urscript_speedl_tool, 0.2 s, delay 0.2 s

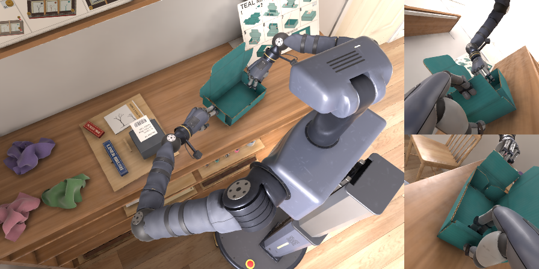R 227 1131 801, -7 100 -4, -76 -8 -64, 3, tips 14 37 123, 24 55 125, 5 56 124, -10 43 55, -22 42 51. L 21 1071 598, 42 76 49, -50 65 -57, 48, tips 15 -15 124, 24 -78 125, 7 -78 126, -10 -40 66, -21 -39 59. Base. Camera 1171, -1 90 44, 100 1 0

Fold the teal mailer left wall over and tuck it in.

speedl(in_tool([0.000, 0.000, 0.000, 0.00, 0.00, 0.00]), a=5) # right
rq_move(255) # right
set_thumb([0.000, 0.000, 0.000]) # right
set_index([0.000, 0.000, 0.000]) # right
set_middle([0.000, 0.000, 0.000]) # right
set_ring([0.000, 0.000, 0.000]) # right
set_little([0.000, 0.000, 0.000]) # right
speedl(in_tool([0.007, -0.057, 0.052, 0.14, -0.02, 0.01]), a=5) # left
rq_move(127) # left
set_thumb([0.000, 0.000, 0.000]) # left
set_index([0.000, 0.000, 0.000]) # left
set_middle([0.001, 0.002, -0.005]) # left
set_ring([0.000, 0.000, 0.000]) # left
set_little([0.000, 0.000, 0.000]) # left
set_base([0.000, 0.000, 0.00])
